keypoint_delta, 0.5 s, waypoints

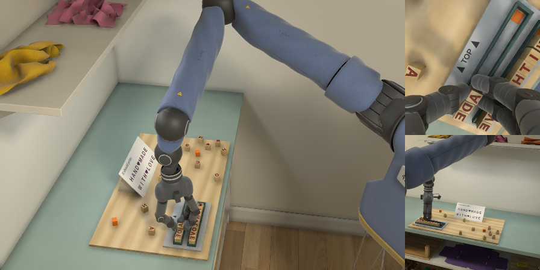R -62 1071 1086, 9 100 -2, 95 -8 30, 5, tips 0 -15 176, 15 7 176, -15 17 178. Base. Camera 1920, 0 57 82, 100 -1 0

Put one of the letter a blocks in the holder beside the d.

R500502498504499501495500499t500502499i500500500m500496498 B500500500
